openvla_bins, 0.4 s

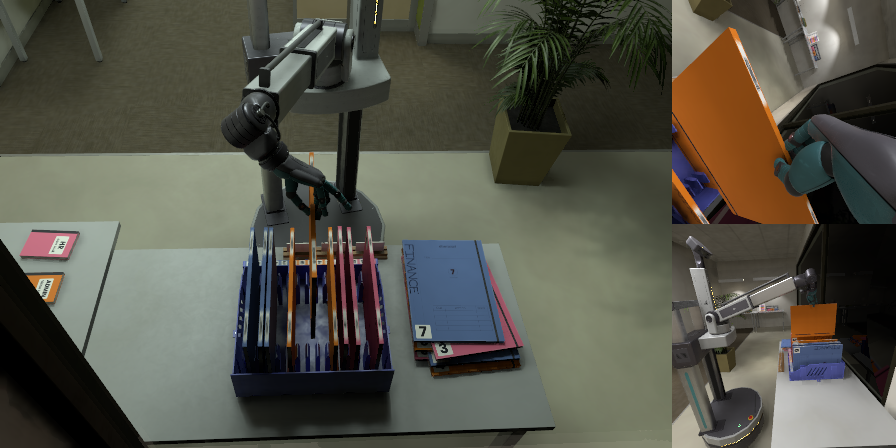R -59 -25 1129, 5 91 41, 97 -14 19, 3, tips 19 49 117, 23 69 124, 4 65 125, -16 129 106, -27 76 107. Base. Camera 1359, 3 -65 -76

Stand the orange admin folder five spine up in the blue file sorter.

126 161 171 128 128 128 0 128 128 128 128 128 128 128 128 128 128 128 128 128 128 128 128 128 128
